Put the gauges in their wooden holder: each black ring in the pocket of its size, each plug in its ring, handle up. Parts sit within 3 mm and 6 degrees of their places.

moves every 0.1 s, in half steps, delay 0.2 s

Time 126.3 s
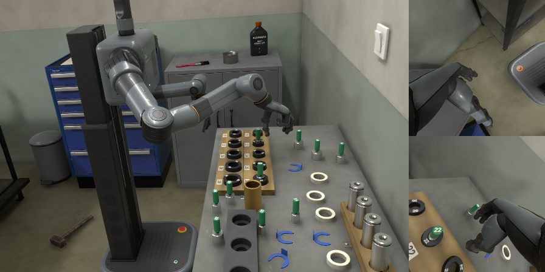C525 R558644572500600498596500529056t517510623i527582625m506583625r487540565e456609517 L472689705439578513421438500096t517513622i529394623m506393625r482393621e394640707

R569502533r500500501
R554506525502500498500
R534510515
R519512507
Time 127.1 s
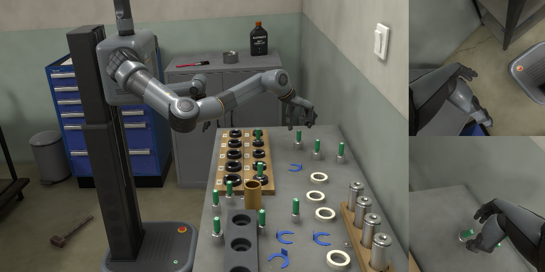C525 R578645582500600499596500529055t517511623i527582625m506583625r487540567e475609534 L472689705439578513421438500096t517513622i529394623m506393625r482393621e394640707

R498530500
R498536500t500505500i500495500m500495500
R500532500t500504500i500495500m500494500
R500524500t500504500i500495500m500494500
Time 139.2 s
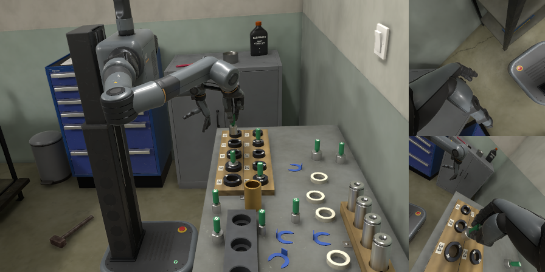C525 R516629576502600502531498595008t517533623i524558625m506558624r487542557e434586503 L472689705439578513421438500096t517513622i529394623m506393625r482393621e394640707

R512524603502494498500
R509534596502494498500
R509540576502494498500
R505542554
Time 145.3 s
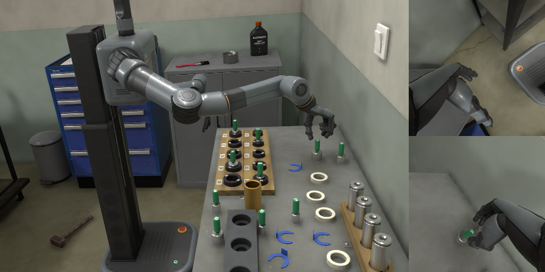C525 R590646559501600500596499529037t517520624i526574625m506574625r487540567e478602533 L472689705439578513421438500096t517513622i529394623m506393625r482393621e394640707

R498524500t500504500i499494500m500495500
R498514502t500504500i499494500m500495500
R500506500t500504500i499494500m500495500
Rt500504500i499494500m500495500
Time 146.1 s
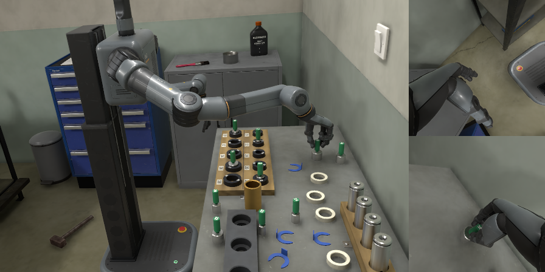C525 R590654559501600500596499530014t517530624i525559626m506561625r487540567e478605535 L472689705439578513421438500096t517513622i529394623m506393625r482393621e394640707

Rt501507499i500495499m500498499
Rt502518495i499491497m500495497r500500498
Rt502523493i499489497m500494496r500500497
R498498500t502520493i499489496m500493496
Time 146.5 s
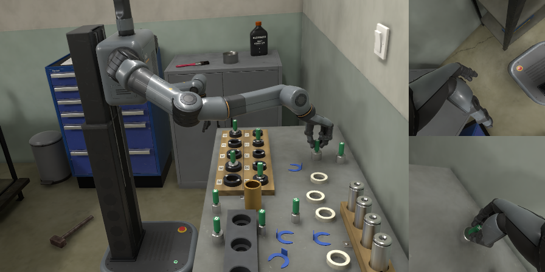C525 R590654559501600500596499530012t517529624i524558625m506557625r487540567e478605535 L472689705439578513421438500096t517513622i529394623m506393625r482393621e394640707

R494488501500502500500t502520493i499488496m500492496r500500497
R484474500500506500500m500491496r500500497
R453466498500516498500t503521493i499487495m500490495r500500497
R421464497500524498500t503524491i499486494m500489494r500500497e434504432
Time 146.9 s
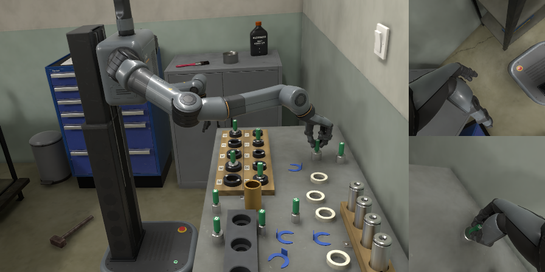C525 R589653559500600499596500529009t516532623i524557625m506557624r487540563e478605534 L472689705439578513422438500096t517513622i529394623m506393625r482393621e394640707

R398468492500530498500t504526490i499485494m500488494r500500497e419502428
R393472485500534498500
R392478479500536500500r500501498
R395478474500536500500
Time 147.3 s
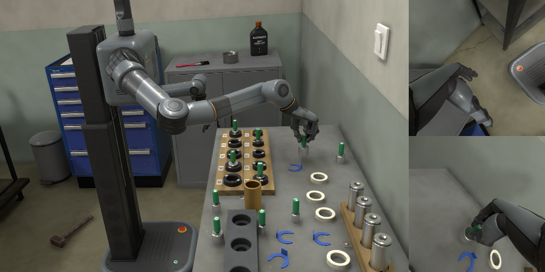C525 R574647558502600499599498513009t516532623i524557625m506557624r487540559e465606521 L472689705439578513422438500096t517513622i529394623m506393625r482393621e394641707

R396480466500538500500
R399482459500538500500i499485494r500501499
R400482451500538500500e418464463
R405484445500538500500e419452467
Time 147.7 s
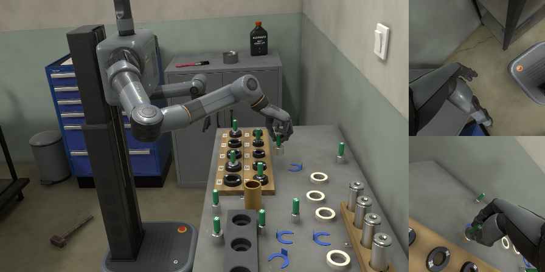C525 R551643552503600498599497486008t516532623i524557625m506557624r487541558e447604511 L472689705439578513422438500096t517513622i529394623m506393625r482393621e394640707

R408486436498538500500
R412488432498538500500
R419494428498536500500
R427500425498534502500
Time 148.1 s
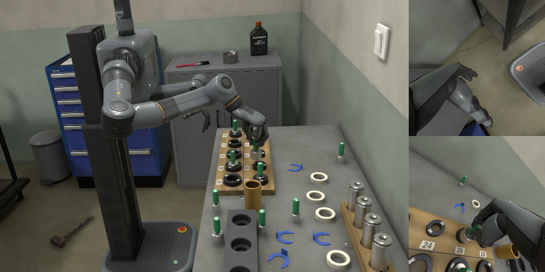C525 R531640540503600497591496459008t516532623i524557625m506557624r487542557e428595503 L472689705439578513422438500096t517513622i529394623m506393625r482393621e394640707

R440506434498528502500
R454510444498522500500
R472514461498514500500
R487514480498508502500
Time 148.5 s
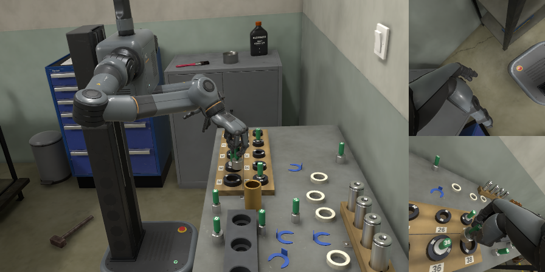C525 R515640526503600496579496438008t516532623i524557625m506557624r487542557e412586502 L472689705439578513422438500096t517513622i529394623m506393625r482393621e394640707

R495508493
hold
hold
hold
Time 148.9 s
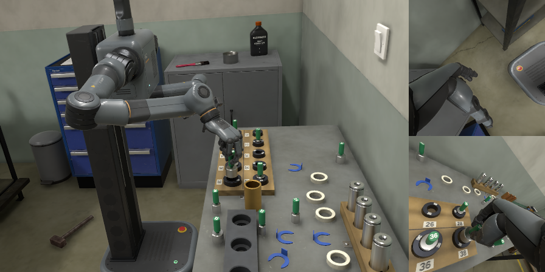C525 R511643520502600495574496433008t516532623i524557625m506557624r487542557e407588503 L472689705439578513421438500096t517513622i529394623m506393625r482393621e394640707

R498502498503500495500
R500506498505500493500
R498510498
R500512500
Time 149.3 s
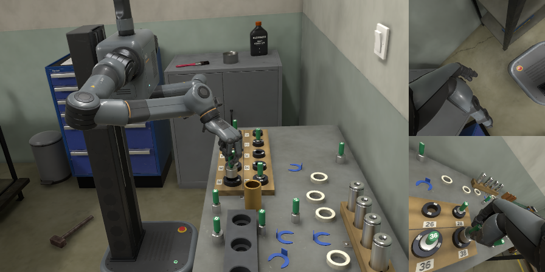C525 R511643520503600496574495433008t516532623i524557625m506557624r487542557e407589503 L472689705439578513422438500096t517513622i529394623m506393625r482393621e394640707

R500516502
R500518502
R498520500
R498522500e502502500
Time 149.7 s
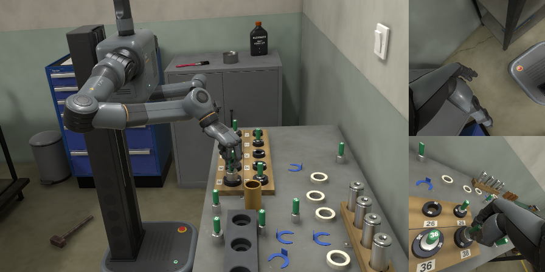C525 R511646520505600497574495433008t516532623i524557625m506557624r487542557e406590503 L472689705439578513421438500096t517513622i529394623m506393625r482393621e394640707

R500526500e504502499
R500528500e502506500
R500522500t505525490i499484493r500501499
R498514500
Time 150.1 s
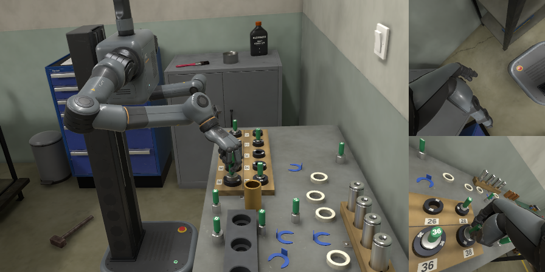C525 R511650520505600497574495433008t516532623i524557625m506557624r487542557e406591503 L472689705439578513421438500096t517513622i529394623m506393625r482393621e394640707

hold
R498514500
hold
hold
R498508500t502513496i499492497m500494497
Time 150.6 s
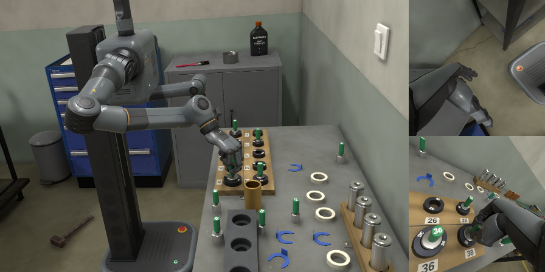C525 R511652520505600497574494433008t516533623i524557625m506557624r486543556e406592503 L472689706439578513421438500096t517513622i529394623m506393625r482393621e394641707

R498502500t500499500i500499500m500499500
R498500500i500501500m500501500
R498498500t500499500i500501500m500501500
R498484498t500499500i500502500m500502500
R497466496500502500500t500498500i500502500m500503500
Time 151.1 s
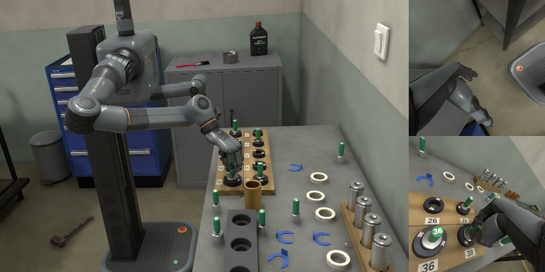C525 R511651520505600497574495433011t516530623i525558625m506558625r486543556e406592503 L472689705439578513422438500096t517513622i529394623m506393625r482393621e394641707

R492450485500504500500t500492500i501511500m500510500r500499504
R485446468500508502500t501486500i501514499m500514500r500497506
R473458439502514502500t501490500r500497507
R464476414503520504500t501496500r500499506e458512514
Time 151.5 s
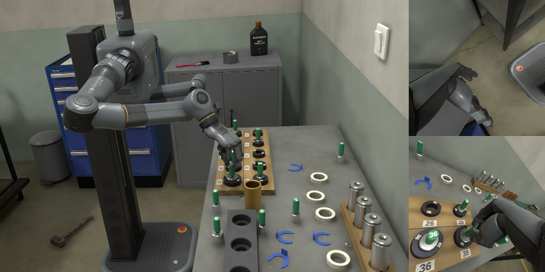C525 R510645519505600498573495432019t516528623i525563625m506563625r486543557e404590504 L472689705439578513422438500096t517513622i529394623m506393625r482393621e394641707

R460498403503524504500r500500505e460510514
R460512405501524504500t500501500e467510513
R467520420501520504500e477514511
R475522439500514502500e485508508
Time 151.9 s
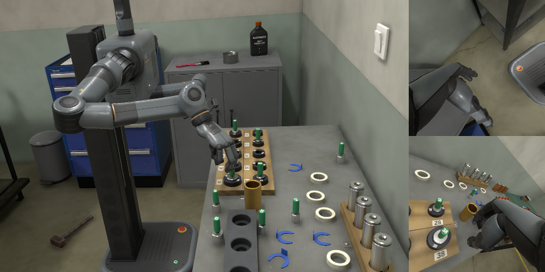C525 R503639502502600500563498422039t517518623i526574624m506574625r487540565e396592506 L472689705439578513421438500096t517513622i529394623m506393625r482393621e394641707

R483522462500510502500
R491518479
hold
hold
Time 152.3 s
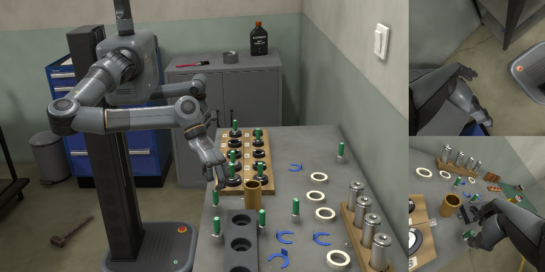C525 R497644488500600501553500415039t517519623i526574624m506574625r487540566e392594508 L472689705439578513421438500096t517513622i529394623m506393625r482393621e394640707

R500500502
hold
R498504500t500503500i500498500m500497500
R498516502t500505500i500496500m500495500
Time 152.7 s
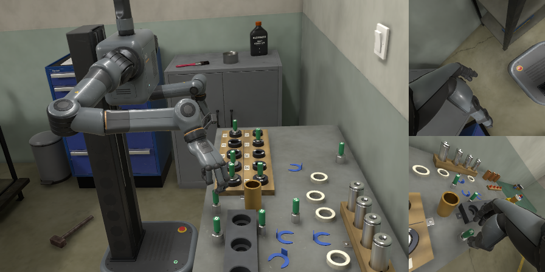C525 R497645487500600500553500415039t517519623i526574624m506574625r487540566e392594508 L472689705439578513421438500096t517513622i529394623m506393625r482393621e394640707

R500530502m500495500
R500534502t500504500i500496500m500495500
R500532500t500504500i500496500m500495500
R500524500i500496500m500495500
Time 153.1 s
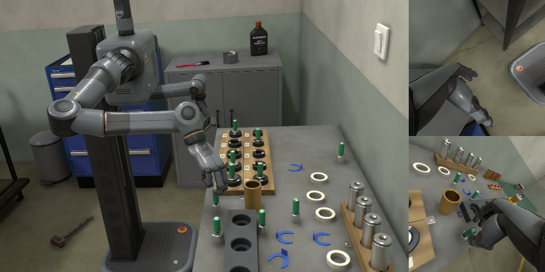C525 R497649488500600500553500415031t517523623i526571624m506570625r487540566e392595508 L472689705439578513421438500096t517513622i529394623m506393625r482393621e394640707

R500516502t500504500i500496500m500494500
Rt500504500i500496500m500494500
Rt500504500i500496500m500494500
Rt500504500i500496500m500494500
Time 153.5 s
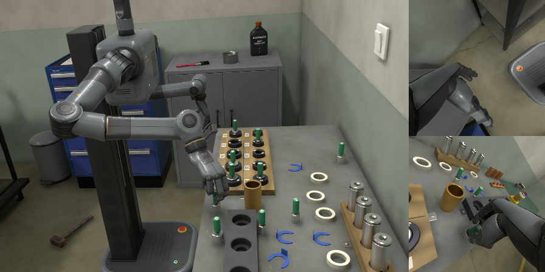C525 R497654488500600500553500415022t517527623i525567624m506564625r487540566e392597509 L472689705439578513421438500096t517513622i529394623m506393625r482393621e394640707

Rt500504500i500496500m500494499
Rt500499500i500496500m500499499
Ri500496500
Ri500496500
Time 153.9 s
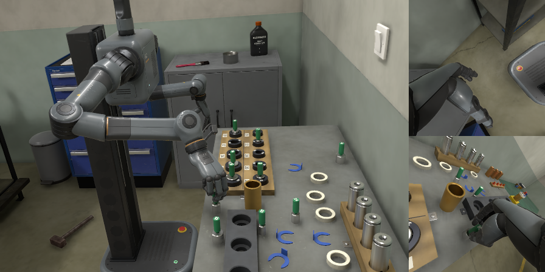C525 R497654488500600500553500415013t517530624i525562624m506558625r487540566e392597509 L472689705439578513421438500096t517513622i529394623m506393625r482393621e394640707

Ri500495500
Rt501511498i500497499m500496499r500500499
R500498500t502520494i500494497m500492496r500500497
R500486500t502524492i499492496m500490495
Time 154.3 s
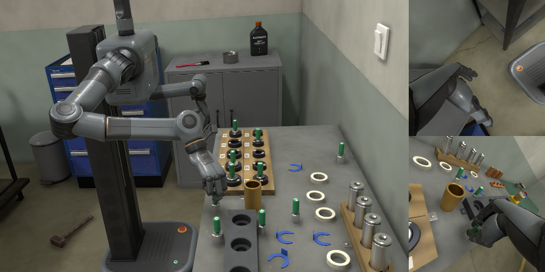C525 R497654488500600500553500415013t517528624i524558625m506558624r487540566e392597509 L472689705439578513421438500096t517513622i529394623m506393625r482393621e394640707

R504468501t501518494i499492497m500492496r500500497e501488496
R519442507500494500500i499491497m500491496r500500497e511480490
R536422515500488500500t502518494i499490497m500490496r500500497e524474485
R554420525498482500500t502521493i499489496m500489495r500500497e540470480
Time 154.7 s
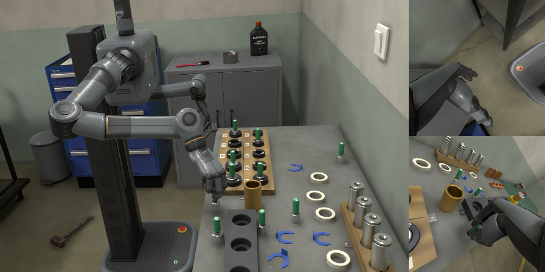C525 R497651488500600500553500415009t517532623i525558624m506557624r487540563e392596508 L472689705439578513422438500096t517513622i529394623m506393625r482393621e394640707

R567430533498478500500t502523491i499488495m500488494r500500497e556468478
R577444544498474498500t503525491i499487495m500487494e562462479
R578454552500470498500i499488495r500501498e564456483
R573464562500466498500e561448486
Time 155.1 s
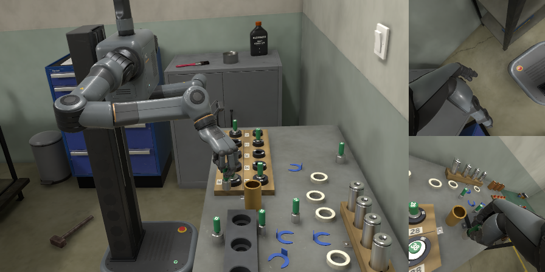C525 R508635493500600499563499423009t517532623i524558624m506557624r487540560e400590504 L472689705439578513421438500096t517513622i529394623m506393625r482393621e394640707

R567476573500464498500e557446492
R560488584500464498500r500501499e556454496
R553496590500464498500
R541512593500466498500
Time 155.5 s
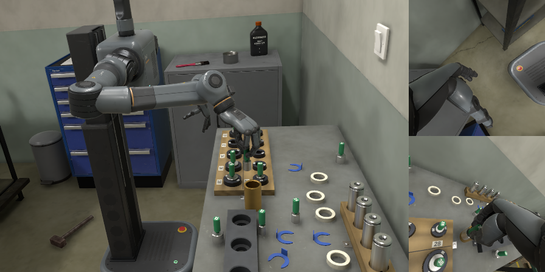C525 R524628506501600499580498440008t517533623i524558624m506557625r487541558e414579501 L472689705439578513422438500096t517513622i529394623m506393625r482393621e394641707

R531522595500466498500
R523536594500468498500
R514544583500474498500
R507550564502482498500
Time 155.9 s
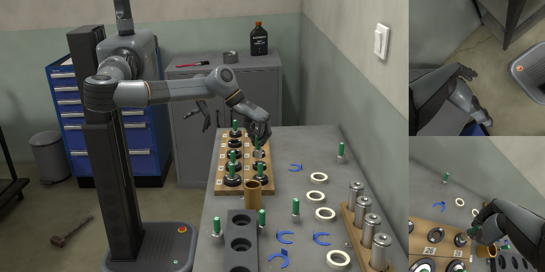C525 R533629526502600498593497463008t517533623i524558624m506557625r487542557e424578501 L472689705439578513421438500096t517513622i529394623m506393625r482393621e394640707

R502548540502488498500
R499536520
R499524508
hold
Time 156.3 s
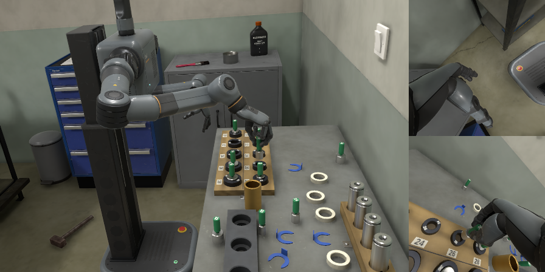C525 R535640539503600498597496476008t517533623i524558624m506557625r487542557e429590502 L472689705439578513421438500096t517513622i529394623m506393625r482393621e394640707

hold
hold
R498500500500498500500
hold
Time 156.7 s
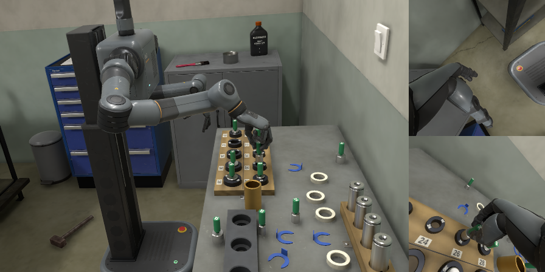C525 R535643540504600498597496477008t517533623i524558624m506557625r487542557e429592503 L472689705439578513421438500096t517513622i529394623m506393625r482393621e394640707

R500498500500500500500
R500498500
R500502498498500500500
R500506498
R502508498
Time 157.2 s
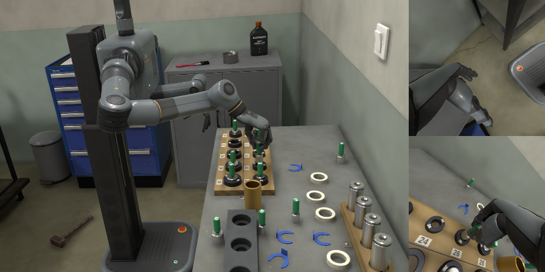C525 R535643540504600498597496478008t517533623i524558624m506557625r487542557e429592503 L472689705439578513421438500096t517513622i529394623m506393625r482393621e394640707

R500510500
R500514500
R500518500
R498522500
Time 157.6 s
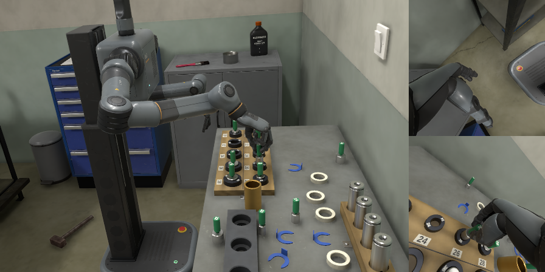C525 R535645540504600497597496478008t517533623i524558624m506557625r487542557e429593503 L472689705439578513421438500096t517513622i529394623m506393625r482393621e394640707

R498526500
R500526500
R500524500t502524491m500487493r500501499
R498520500
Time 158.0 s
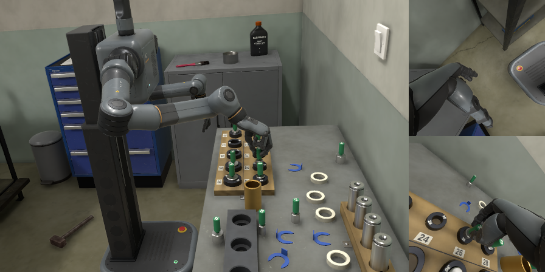C525 R535649540504600497597496478008t517533623i524558624m506557625r487542557e429596504 L472689705439578513421438500096t517513622i529394623m506393625r482393621e394640707

R498516500
hold
hold
hold
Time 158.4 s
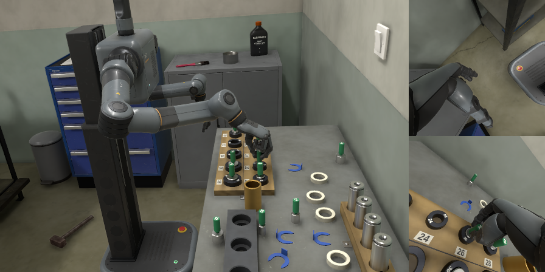C525 R536651540504600497597495478008t517533623i524558624m506557624r486543556e429597504 L472689706439578513421438500096t517513622i529394623m506393625r482393621e394640707

R498508498t501512496i500494498m500493497
R498500498t500501500i500500501m500499500
R500500498t500499500i500501500m500501500
R500498500t500499500i500501500m500502500
R498484500t500499499i500502499
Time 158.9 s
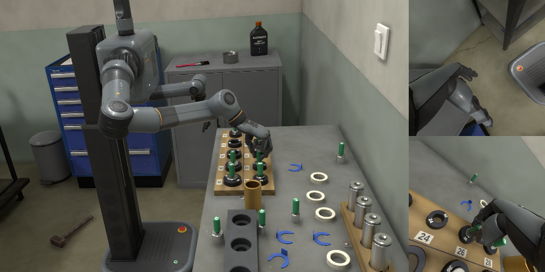C525 R535651540504600497597496478010t517532623i525559625m506557625r486543556e429597504 L472689706439578513421438500096t517513622i529394623m506393625r482393621e394640707

R500466498t500498500i500502500m500503500
R506448483500502500500t500492500i501509500m500510500r500499504
R509442464t500487500i501514500m500515500r500497506
R515452435500504502500t500490500r500498507e493448491
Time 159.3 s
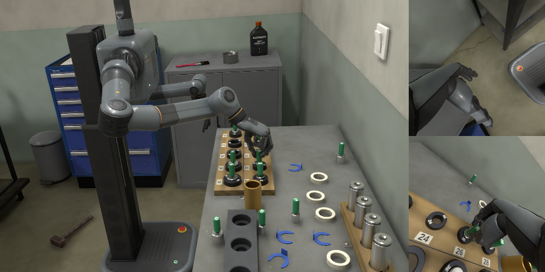C525 R535648540504600497597496478015t517529623i525561625m506560625r486543556e429595503 L472689705439578513421438500096t517513622i529394623m506393625r482393621e394640707

R522466408500506502500t500495500r500499506
R526480395500506502500i500502500r500500504
R526494393502506502500t500501500r500500503
R526502393502506502500
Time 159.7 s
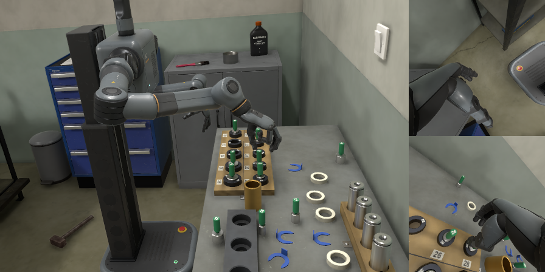C525 R539637527503600497597497475040t517518623i526574625m506574625r487540563e428585502 L472689705439578513421438500096t517513622i529394623m506393625r482393621e394640707

R526508393500506500500
R526514395500506500500
R526516395500506502500
R526516397500506502500
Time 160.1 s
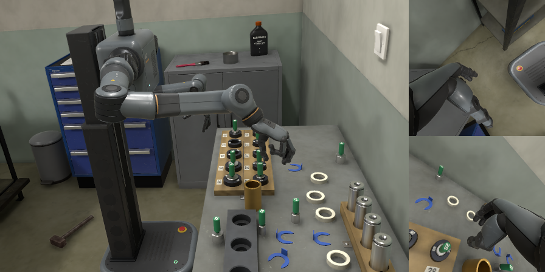C525 R544637503502600499596498471039t517519623i526575625m506575625r487540566e429585502 L472689705439578513421438500096t517513622i529394623m506393625r482393621e394640707

R523520404500506500500
R519520419500506500500
R515520433
R510518456498502500500
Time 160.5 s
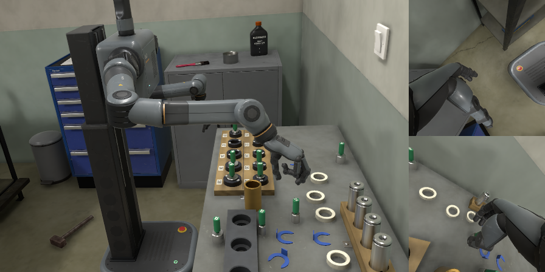C525 R550641481500600500594500467039t517519623i526575625m506575625r487540566e437590504 L472689705439578513421438500096t517513622i529394623m506393625r482393621e394640707

R507516477
R503508492
hold
hold
